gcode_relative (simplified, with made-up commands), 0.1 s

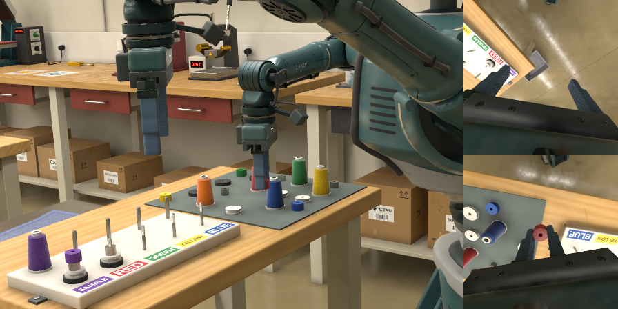R 295 -326 90, 0 0 -100, 25 97 0, 23. L 447 129 280, 0 0 -100, 0 100 0, 110. Base. Camera 339 1143 479, 1 -98 -22, -100 0 -5

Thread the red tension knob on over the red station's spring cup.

T1 G91 G1 X17.3 Y15.7 Z1.2 A0.2 B-0.1 C2.8 S0.4
